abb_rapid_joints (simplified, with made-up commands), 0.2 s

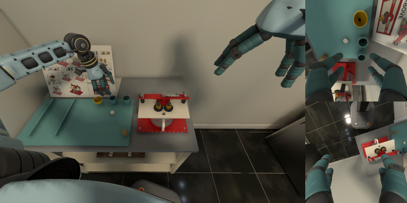R joints 152 29 -120 94 -38 94 142, 403 -117 420, 0 0 -100, 0 100 0, 112, tips 19 -66 131, 19 66 131, -19 66 131, -19 -66 131. L joints 100 77 -101 99 -79 81 39, 465 368 164, 5 -19 -98, 95 30 -1, 59, tips 19 38 131, 19 -37 131, -19 -38 131, -19 38 131. Torso joints 731. Base. Camera 125 25 585, 60 19 -78, 30 -95 0
T_ROB_R: MoveAbsJ [151.9,28.6,-120.3,93.6,-38.4,94.5,142.1], v10, fine, tool0;
T_ROB_R: g_MoveTo 111.7;
T_ROB_R: Set_thumb [18.6,-65.9,131.1];
T_ROB_R: Set_index [18.6,65.7,131.2];
T_ROB_R: Set_middle [-18.6,65.7,131.2];
T_ROB_R: Set_ring [-18.6,-65.7,131.2];
T_ROB_L: MoveAbsJ [99.6,76.9,-100.7,99.2,-78.9,81.4,38.6], v10, fine, tool0;
T_ROB_L: g_MoveTo 59.0;
T_ROB_L: Set_thumb [18.6,37.7,131.0];
T_ROB_L: Set_index [18.6,-37.4,131.0];
T_ROB_L: Set_middle [-18.6,-37.5,131.1];
T_ROB_L: Set_ring [-18.6,37.7,131.0];
Set_torso [731.3];
Set_base [0.0,0.0,0.0];

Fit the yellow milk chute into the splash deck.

T_ROB_L: MoveAbsJ [93.4,80.8,-102.9,92.4,-77.4,74.0,26.0], v300, fine, tool0;
T_ROB_L: g_MoveTo 59.7;
T_ROB_L: Set_thumb [18.6,37.4,131.5];
T_ROB_L: Set_index [18.6,-38.2,131.1];
T_ROB_L: Set_middle [-18.6,-38.2,131.1];
T_ROB_L: Set_ring [-18.6,38.3,131.0];
Set_base [0.1,0.1,0.0];
